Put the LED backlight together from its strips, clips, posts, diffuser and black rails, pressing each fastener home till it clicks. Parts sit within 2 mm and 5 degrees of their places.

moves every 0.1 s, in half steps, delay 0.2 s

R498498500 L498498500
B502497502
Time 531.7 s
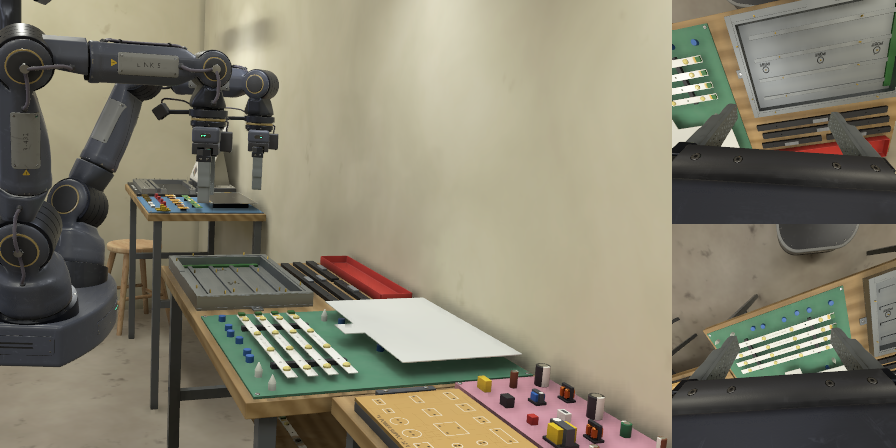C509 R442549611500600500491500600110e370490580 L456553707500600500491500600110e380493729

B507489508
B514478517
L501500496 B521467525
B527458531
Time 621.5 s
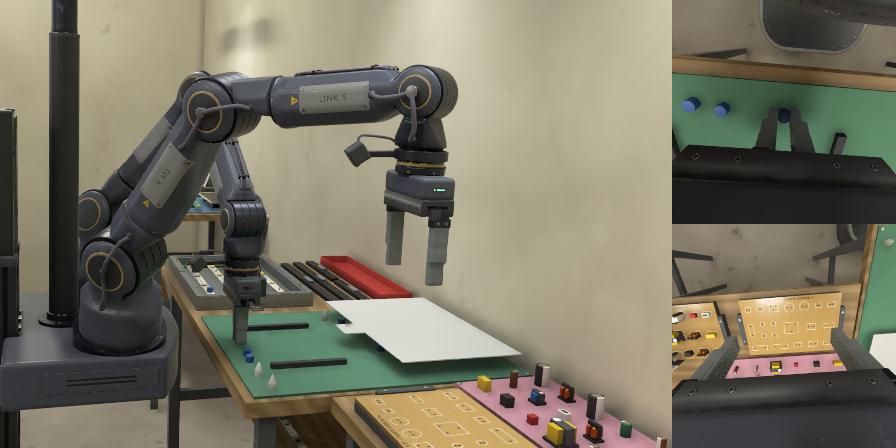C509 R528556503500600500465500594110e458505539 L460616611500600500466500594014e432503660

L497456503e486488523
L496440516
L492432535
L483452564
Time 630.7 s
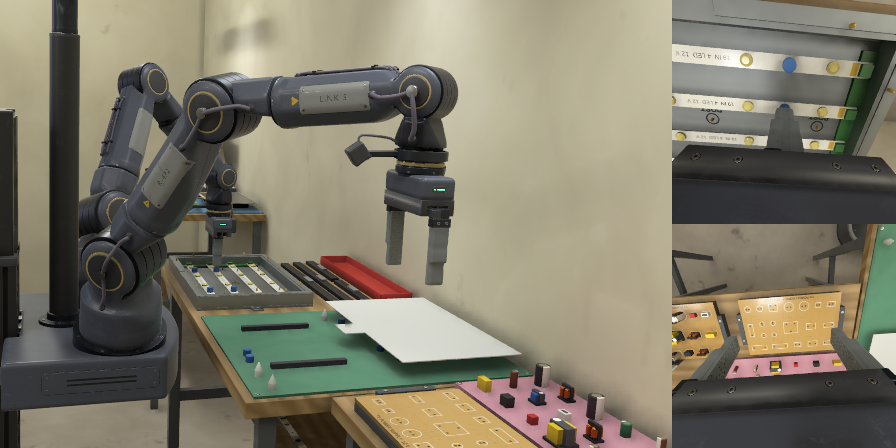C509 R528555503500600500465500594110e459505539 L428609751500600500466500594000e387498711

L522478409500488500500
L524496399500486500500
L524502397498486500500
L525502393498486500500
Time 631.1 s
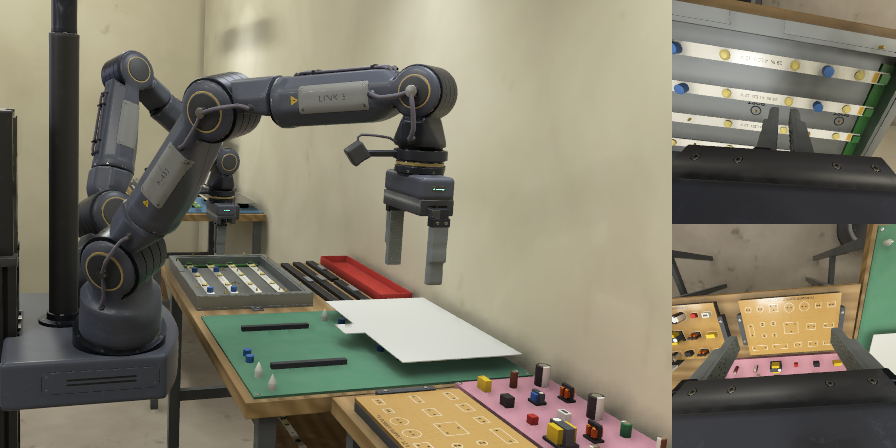C509 R528555503500600500465500594110e459505538 L431600735500600501459499591019e380493702

L522502396500486500500
L523502392500486500500
L523502394498488500500
L524502397498486500500
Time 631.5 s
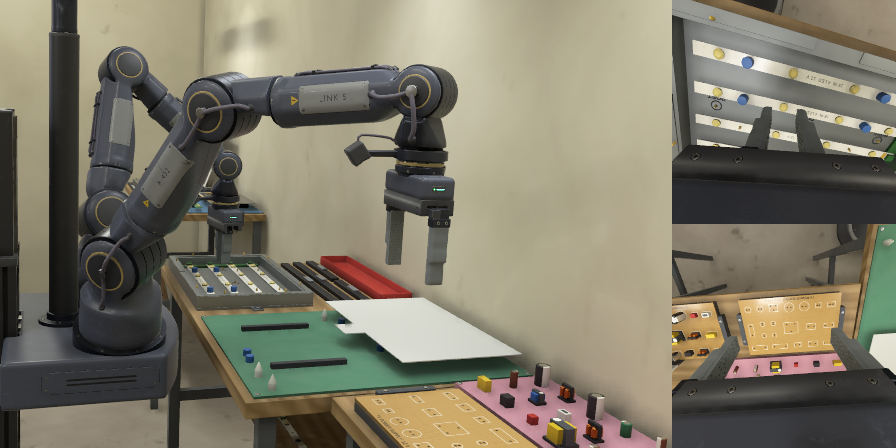C509 R528555503500600500465500594110e459505539 L437600712499600501450499587028e379491698

L524502399499486498500
L524502397499486498500
L523502392498486500500e548504499
L524502397498486500500
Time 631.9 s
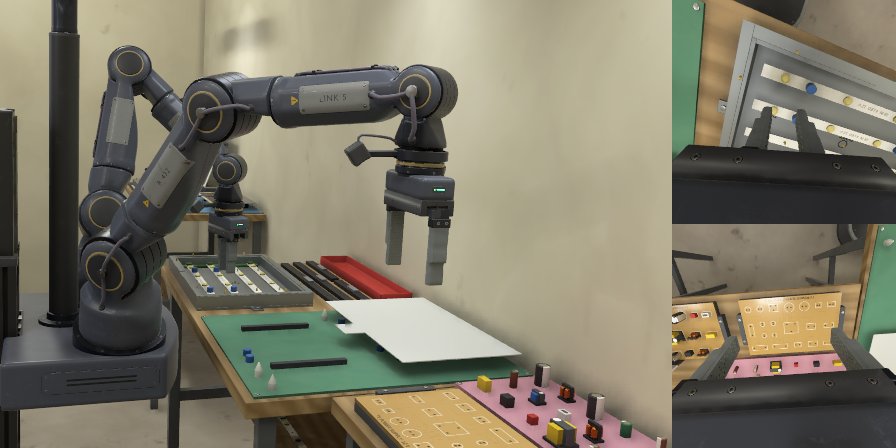C509 R528555503500600500465500594110e459505539 L443601689500600501442500581028e383491697

L524504397498486500500
L524502397500486500500
L525502395500486500500
L523502394498486500500
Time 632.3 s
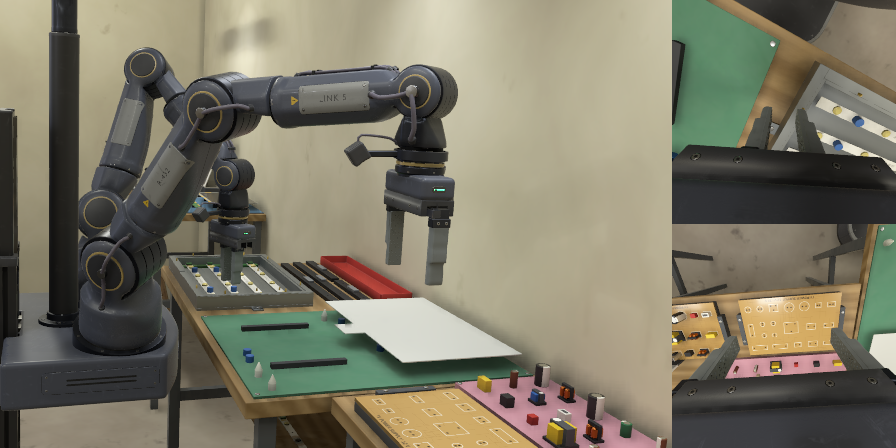C509 R528555503500600500465500594110e459505539 L448601666500600500434500575028e394491695

L523502394498486500500
L525502395498486500500
L524502397498486500500
L523502394498486500500
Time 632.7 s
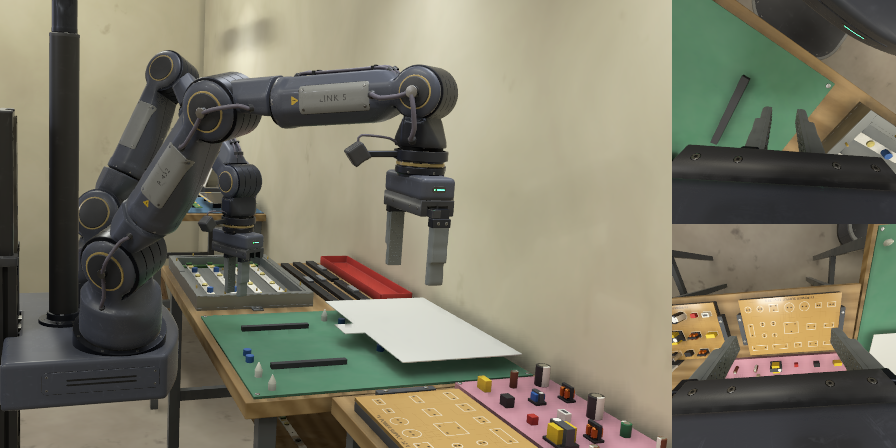C509 R528555503500600500465500594110e458505539 L453602646500600501427499569028e409492686

L522500398499488498500
L522500398499488498500e544522434
L524502397500486500500
L524504397500486500500
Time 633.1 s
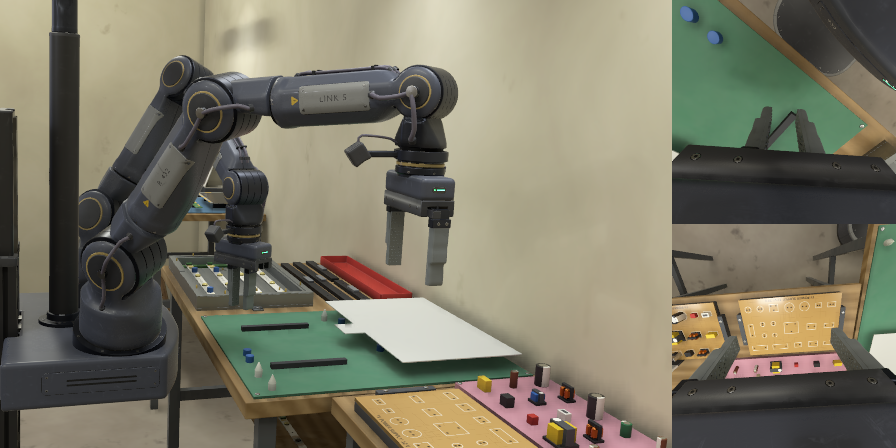C509 R528556503500600500465500594110e458505539 L459602620500600500420500560028e420495671

L523506405499488498500
L516522426499490498500
L510538451498494500500
L506538475
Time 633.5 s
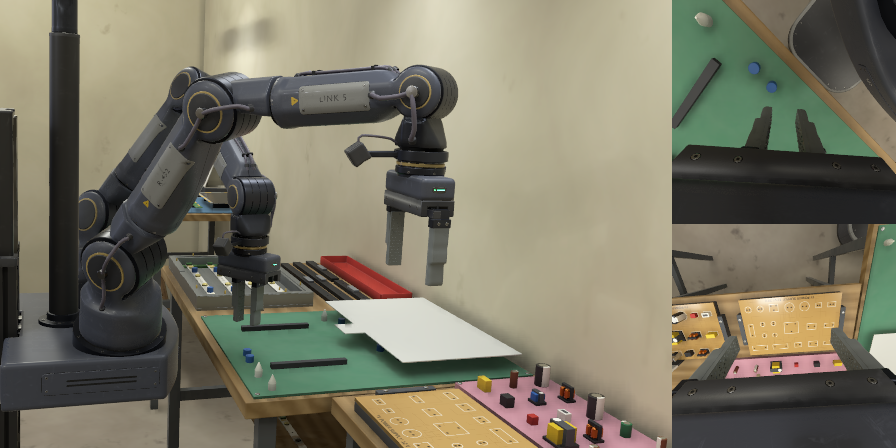C509 R528556503500600500465500594110e458505539 L465604598500600501414500552028e428501655

L501530494
L498516501
hold
hold
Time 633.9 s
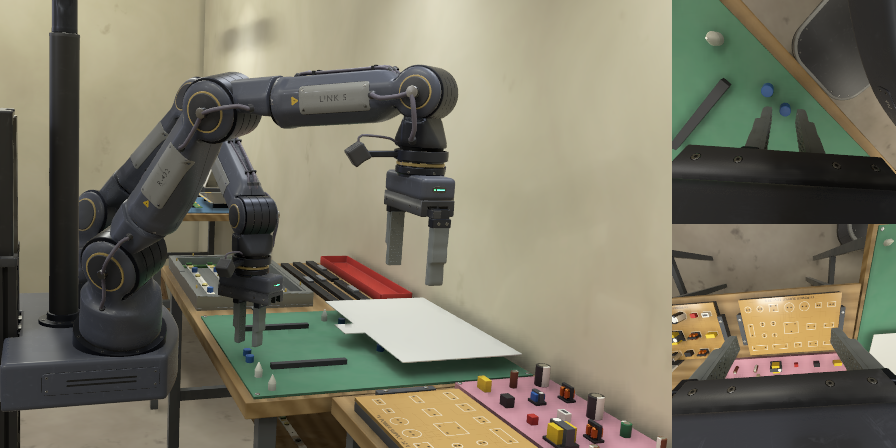C509 R528555503500600500465500594110e458505539 L466612593500600500414500550028e433506647

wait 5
L498506501
L497514503
L498518501
L498518501
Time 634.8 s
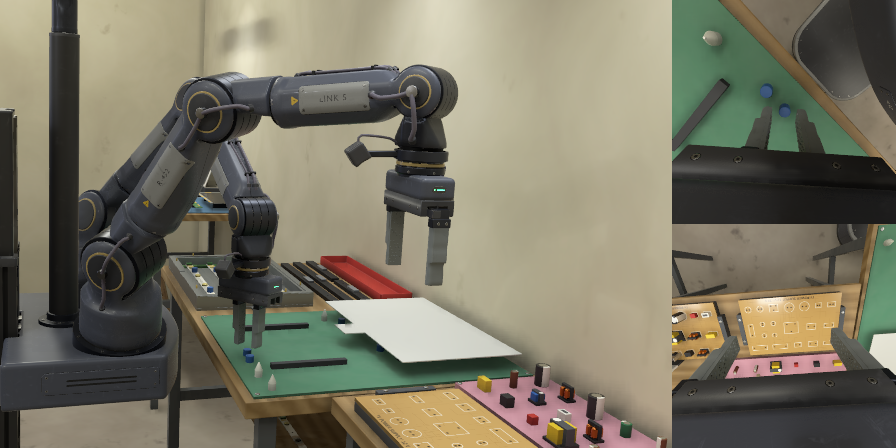C509 R528555503500600500465500594110e458505539 L466612594500600500414500550028e433507647

hold
L498502501
hold
L498498501500500500472
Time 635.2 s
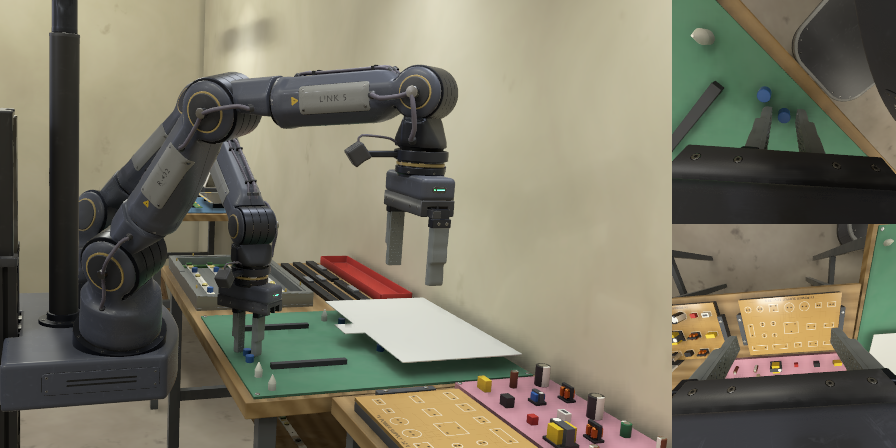C509 R528556503500600500465500594110e458505539 L466616594500600500414500550028e434508646

hold
hold
L498500500
hold
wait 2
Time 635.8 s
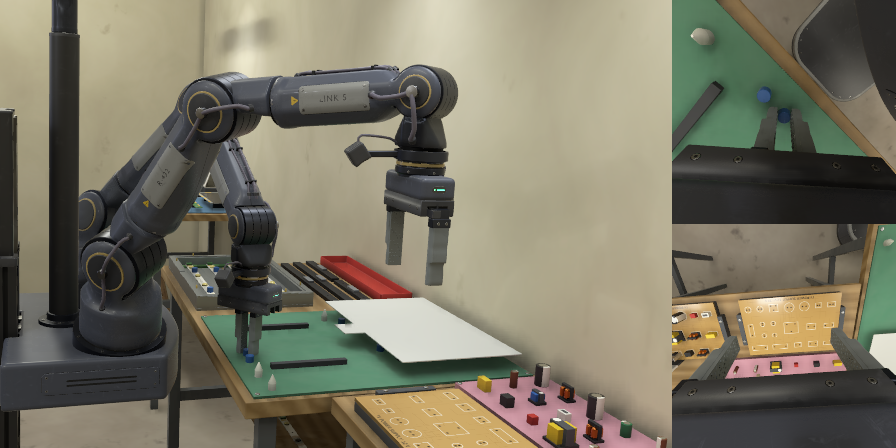C509 R528555503500600500465500594110e458505539 L466616594500600500414500550015e434508646

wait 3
L498492501
L498482501
L498468501
L497454503e490486518
L496438518500502500500e482478533
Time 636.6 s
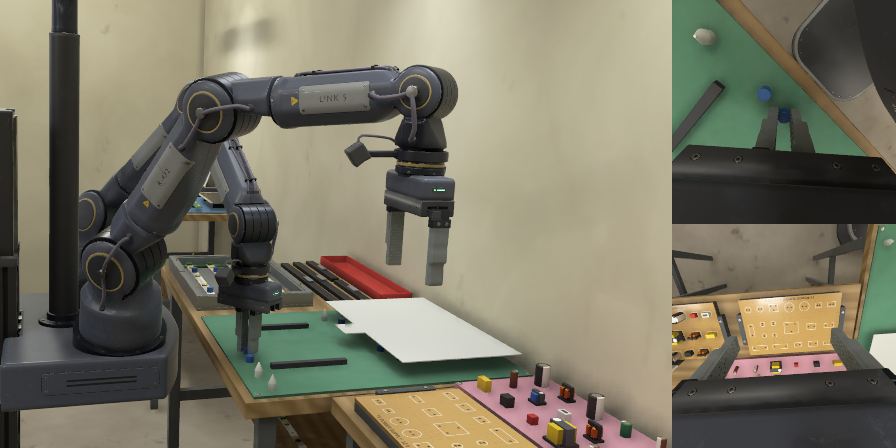C509 R528556503500600500465500594110e458505539 L466614594500600500414500550014e433507647

L497430538500506500500e474470547
L494450570500512500500e475470564
L492482597502516500500e479476573
L490498611500520500500
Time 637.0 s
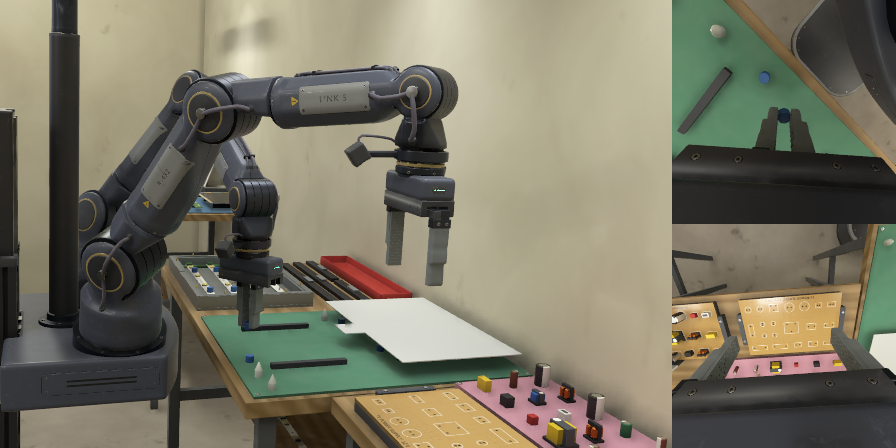C509 R528556503500600500465500594110e458505539 L466602598500600500415500552014e429502654

L491502609500520500500
L490504611500520500500
L491504609502518500500
L491502609502518500500
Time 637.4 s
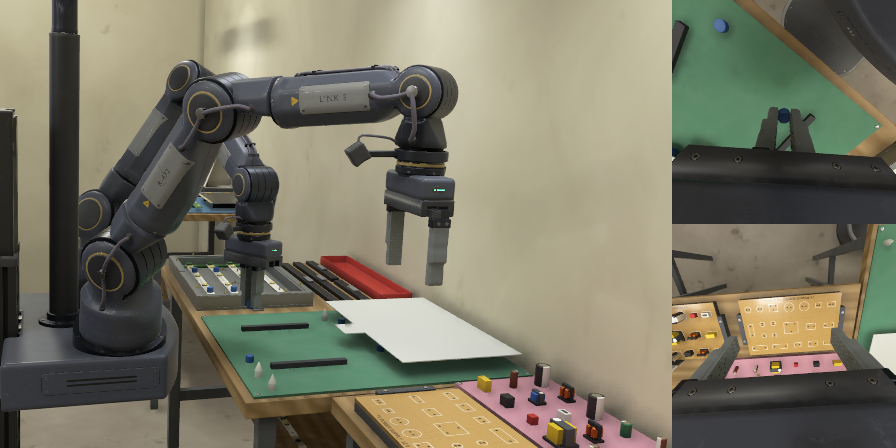C509 R528555503500600500465500594110e458505539 L464600620500600499423500563014e423497671

L491502609500520500500
L490502611500520500500
L490504611502520500500
L490504611502520500500
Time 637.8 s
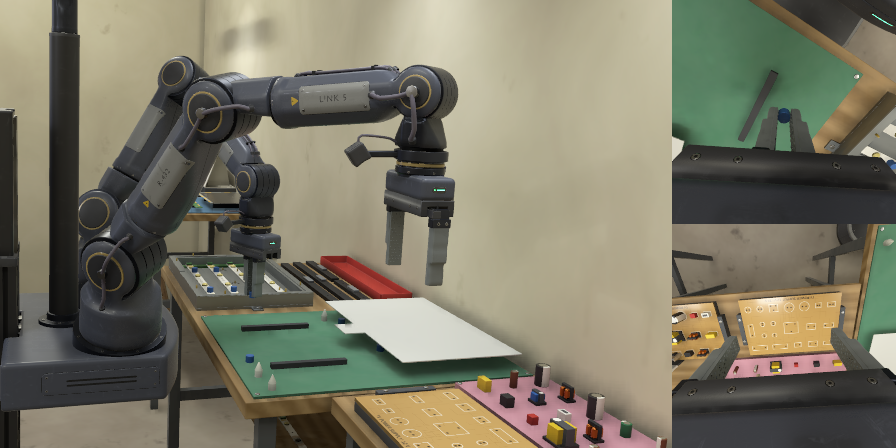C509 R528556503500600500465500594110e458505539 L463601643500600499433500574014e415495685

L490502611500518500500
L490502613500518500500
L491504609500520500500
L493504609502520500500
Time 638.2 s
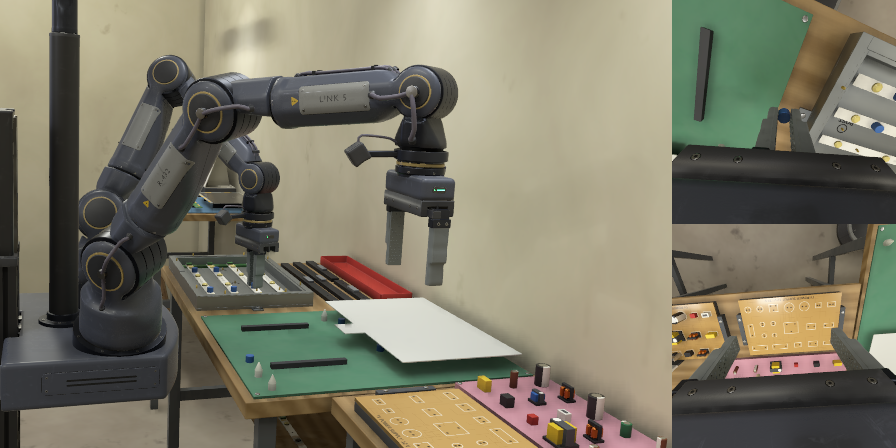C509 R528556503500600500465500594110e459505538 L461602667500600500444500583014e406495696

L493502609502520499500e472508532
L491502601500518498500
L491502590500516500500
L495502567502512500500
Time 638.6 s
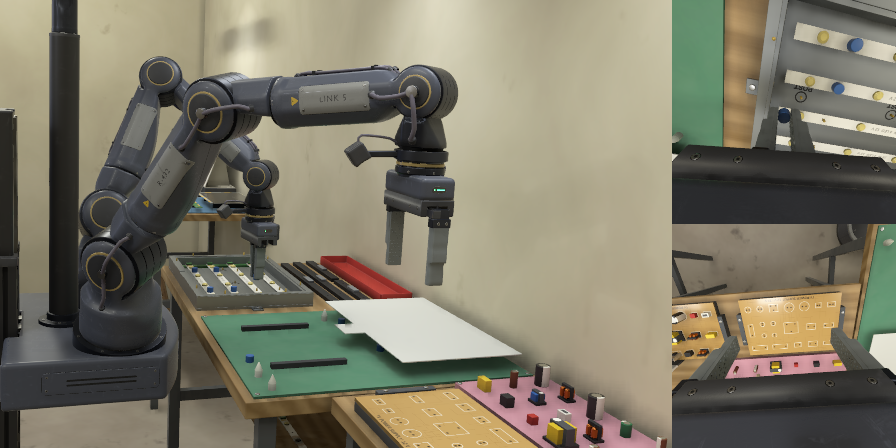C509 R528555503500600500465500594110e459505538 L460603688500600500455500589014e399496703

L497500540502508500500
L498500518
hold
hold
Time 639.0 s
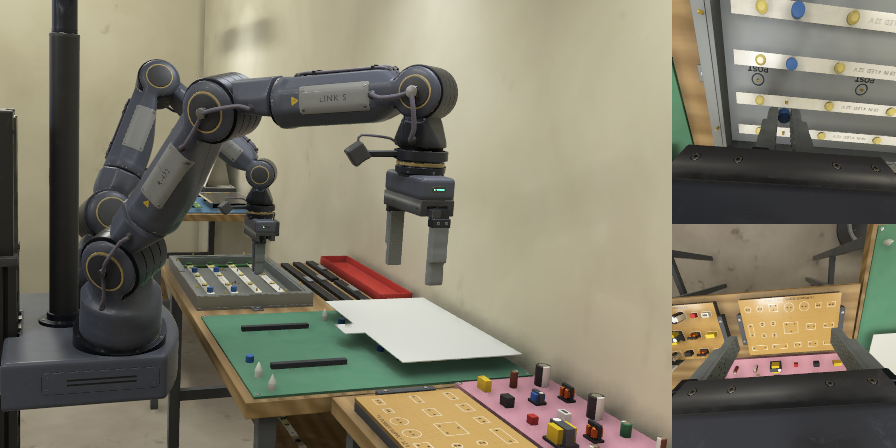C509 R528555503500600500465500594110e459505538 L458603705500600500465500594014e396497707

L498498500
L498500500
L498508500
L498518500
L498528500
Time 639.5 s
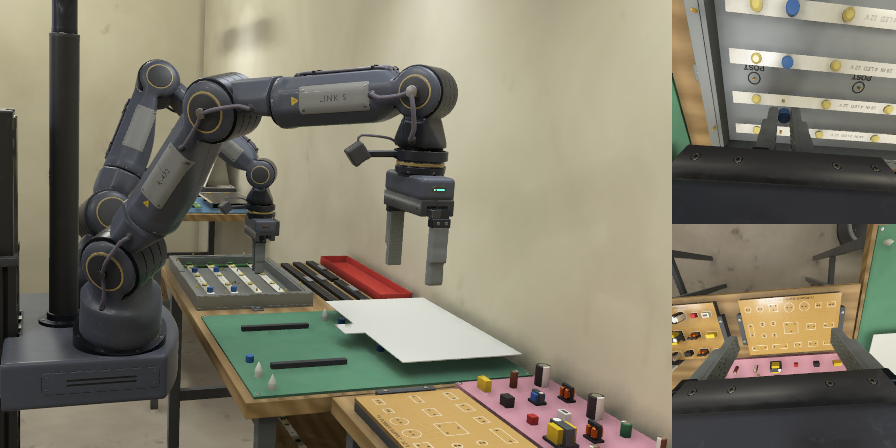C509 R528555503500600500465500594110e459505538 L458603707500600500466500594014e396497707

L498532500
L498530500
L498522501
L498516501
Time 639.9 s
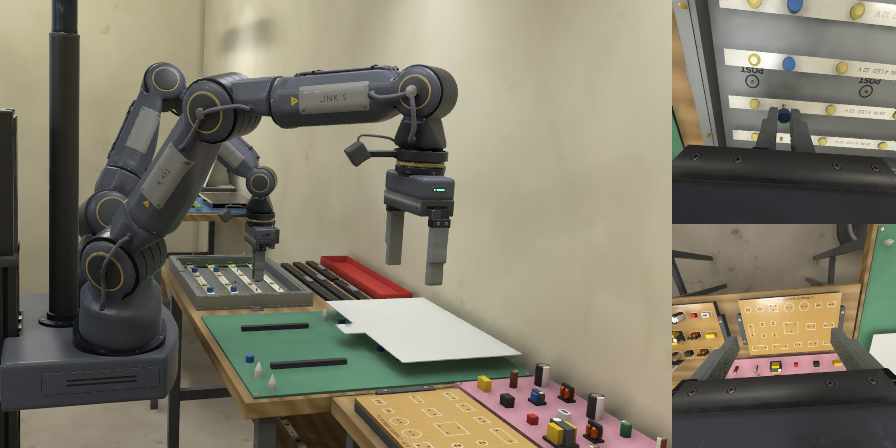C509 R528555503500600500465500594110e459505538 L459609706500600500466500594014e399499708

L498512501
L498508500
hold
hold
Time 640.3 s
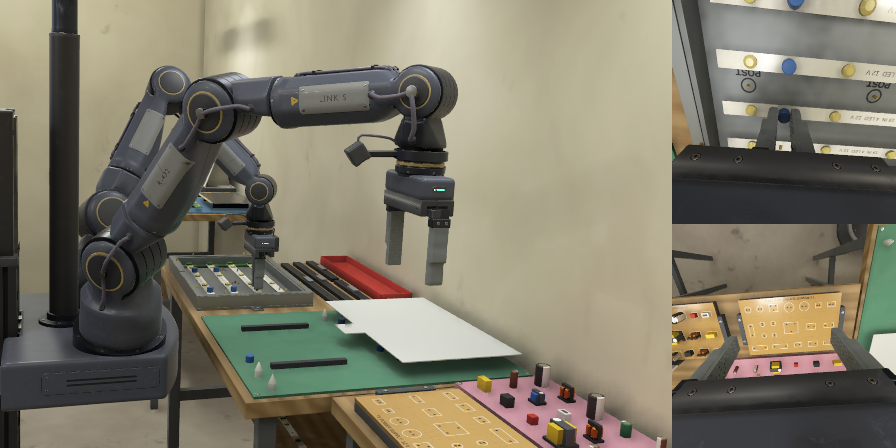C509 R528555503500600500465500594110e459505538 L458613707500600500466500594014e402500709

hold
L498500501500500500510
L498500501500500500507
hold
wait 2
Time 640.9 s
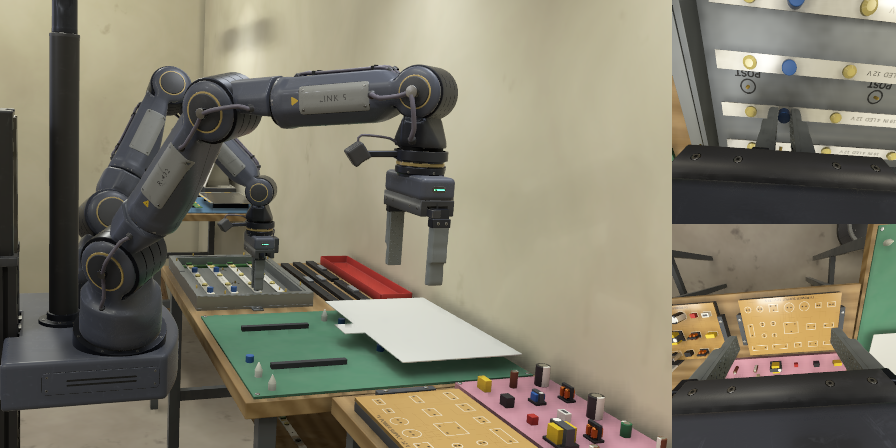C509 R528555503500600500465500594110e459505538 L458613707500600500466500594015e402500709

hold
L498492500
L498482500
L498478500
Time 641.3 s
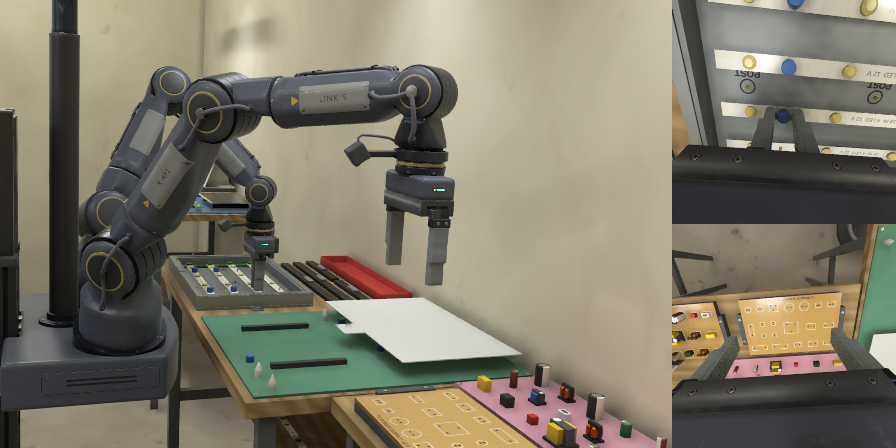C509 R528555503500600500465500594110e459505538 L458614707500600500466500594021e402500709

L498486500
L500494500
hold
hold
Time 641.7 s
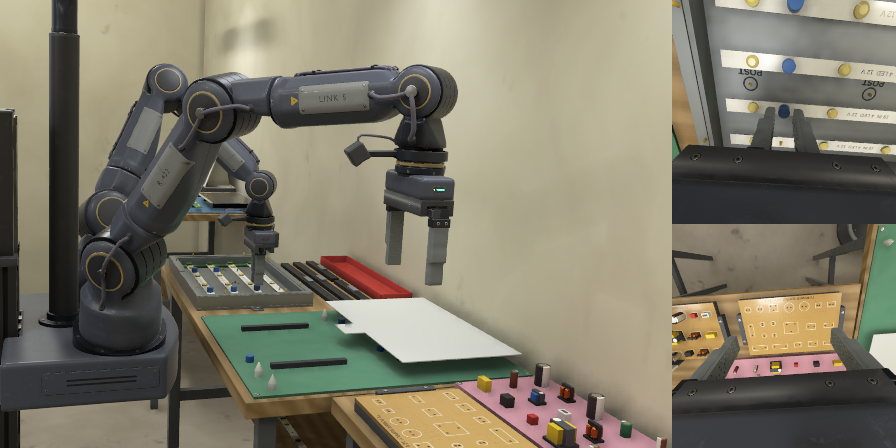C509 R528555503500600500465500594110e459505538 L458610706500600500466500594021e400499708

L496498501498500500479
hold
hold
hold
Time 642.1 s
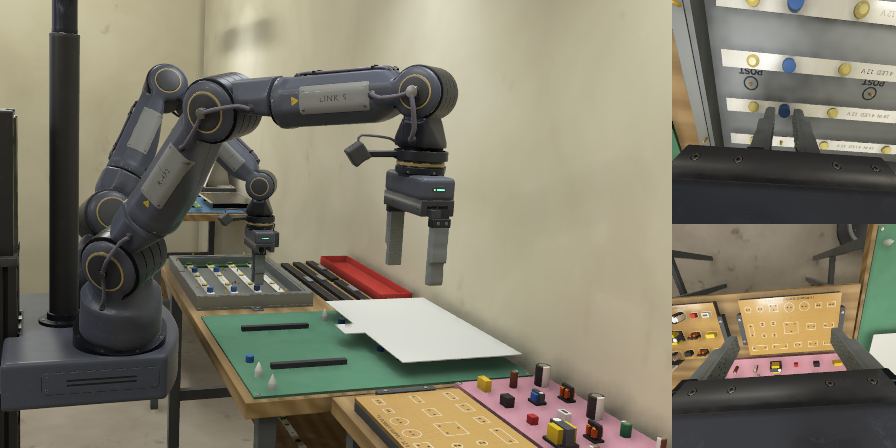C509 R528555503500600500465500594110e459505538 L458610706500600500466500594021e400499708

hold
hold
L498500500
L500506500
L498510500
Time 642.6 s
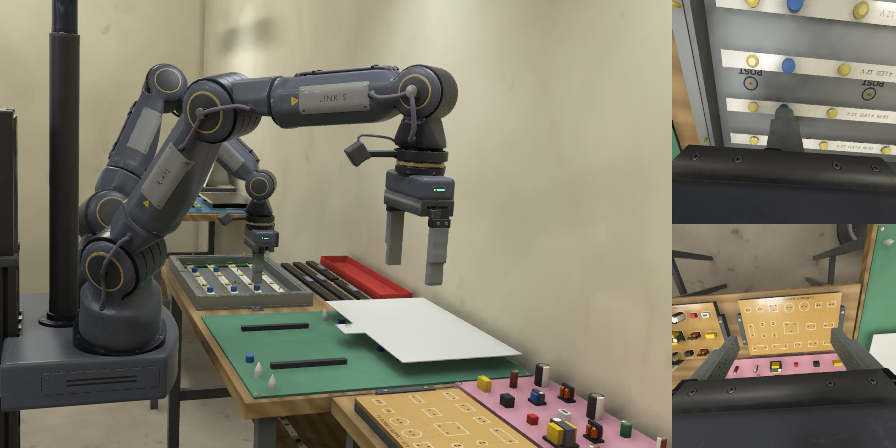C509 R528555503500600500465500594110e459505538 L458610707500600500466500594000e400499708

L498508501
hold
hold
L498506501
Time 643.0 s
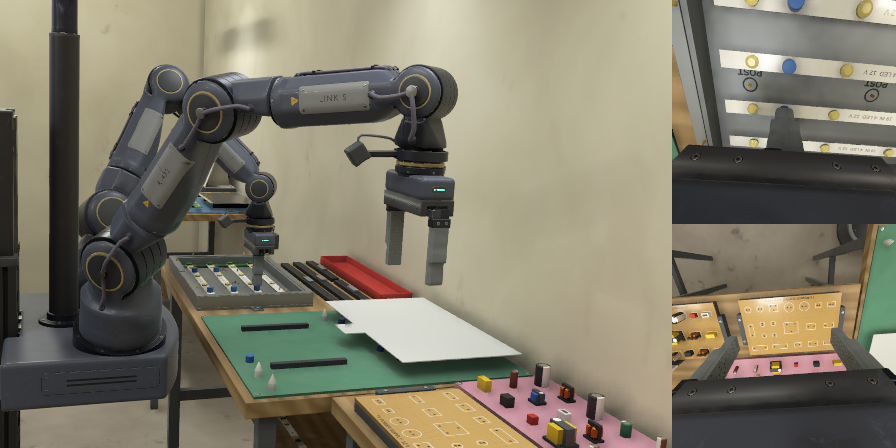C509 R528555503500600500465500594110e459505538 L458611706500600500466500594000e401499709

L498508501
L498514501
L498518501
L498522501500500500500
L498524501
L498524501
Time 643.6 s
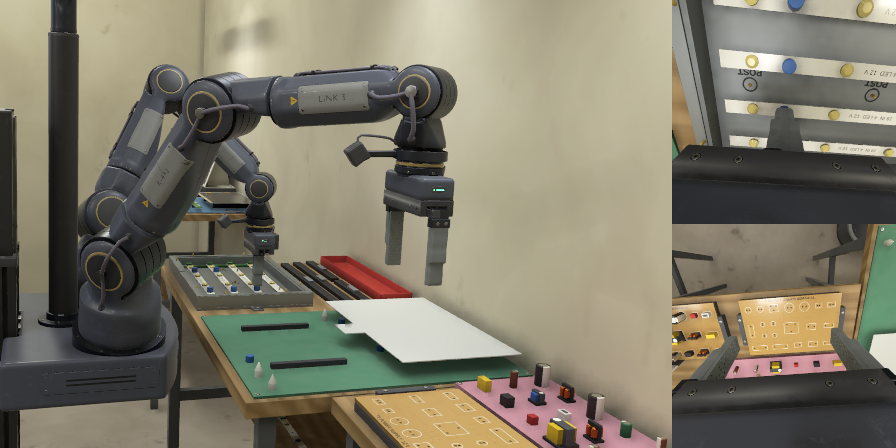C509 R528555503500600500465500594110e459505538 L458612706500600500466500594000e401500709

hold
hold
L498504501
L498480500
L499448485
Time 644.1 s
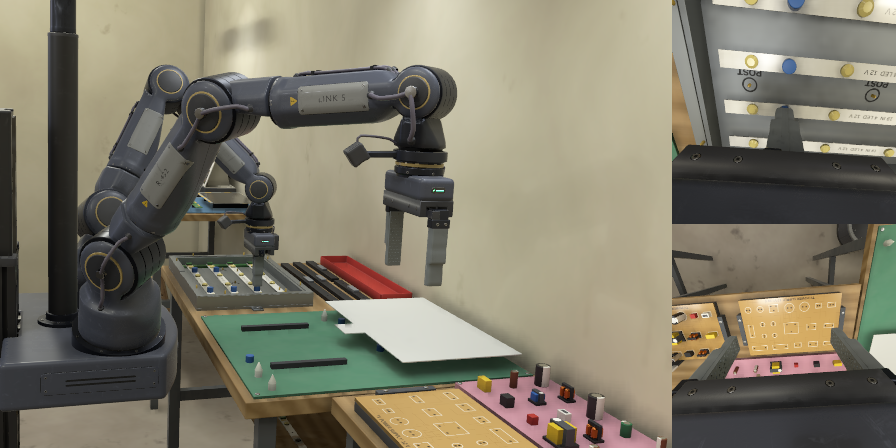C509 R528556503500600500465500594110e459505539 L458612706500600500466500594000e401500709

L500426465500500498528
L501446434
L505476411
L507496399
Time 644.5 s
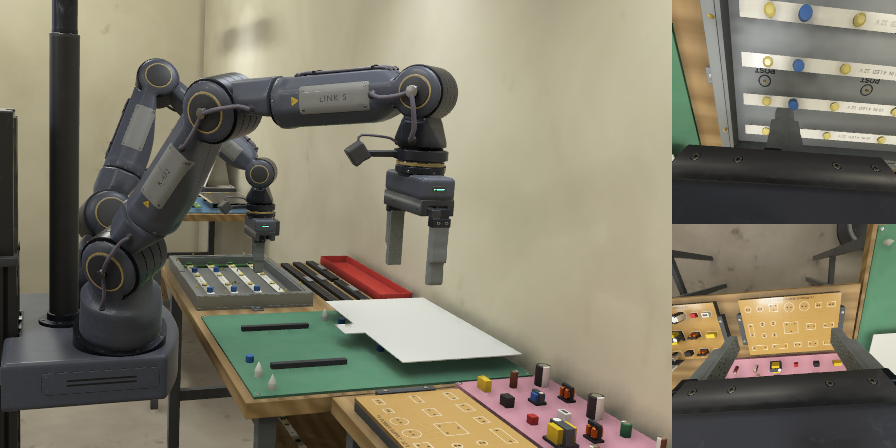C509 R528555503500600500465500594110e459505539 L459601701501600500466500594000e396496706

L506502397
L506502397
L506502399e543504482
L506504397
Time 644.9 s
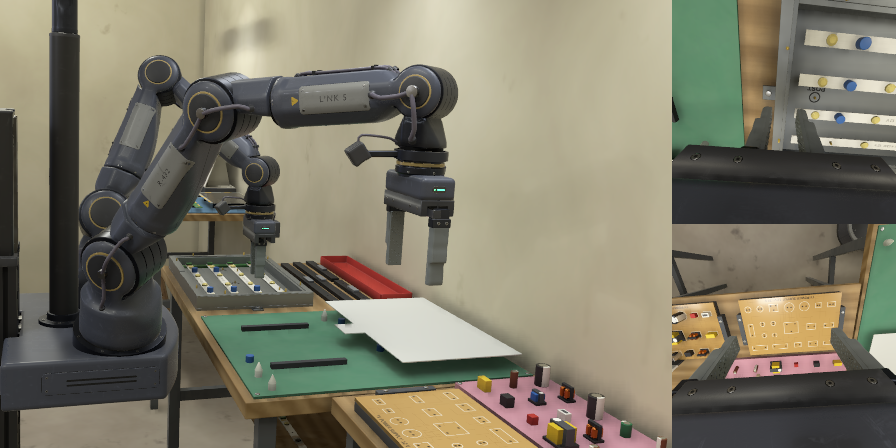C509 R528555503500600500465500594110e459505539 L461600679500600500466500594028e400495701

L506504397
L506502397
L504502396
L506502397
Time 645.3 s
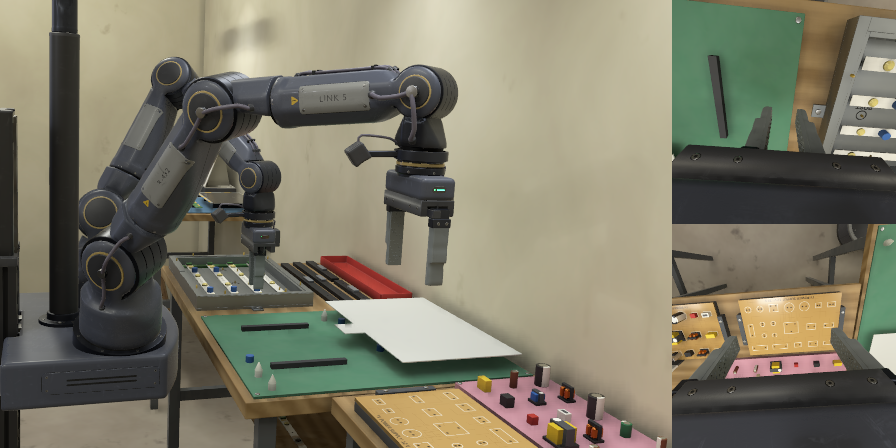C509 R528555503500600500465500594110e458505538 L462601657500600500466500594028e410496695

L506502399
L506502397
L506502397
L506502397
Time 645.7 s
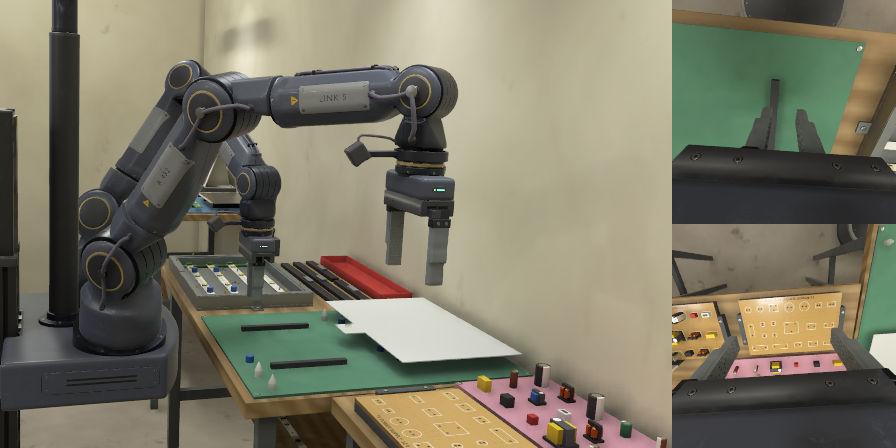C509 R528555503500600500465500594110e458505539 L464601634500600500466500594028e420497683

L506502397e540524434
L506502397e538528433
L506502399
L506504399
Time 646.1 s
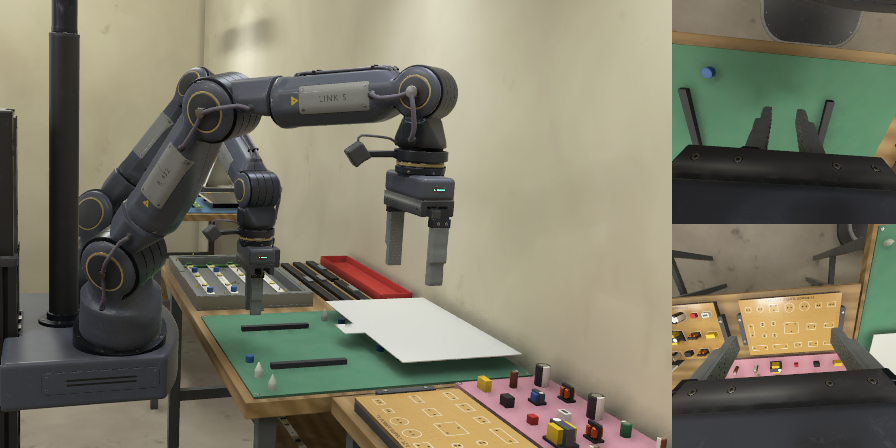C509 R528556503500600500465500594110e458505539 L465602614500600500465500594028e429501669

L506508407
L505524427
L503540453
L501540478
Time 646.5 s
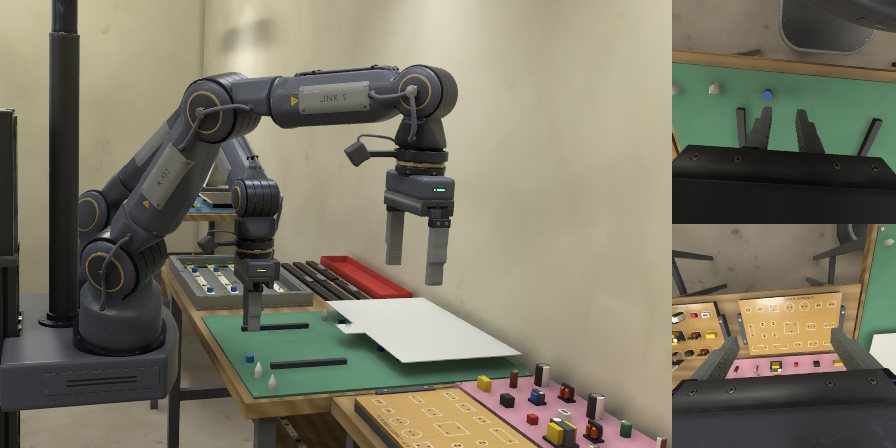C509 R528555503500600500465500594110e458505539 L467604590500600500466500594028e435507653

L497530493
L498514500
hold
hold
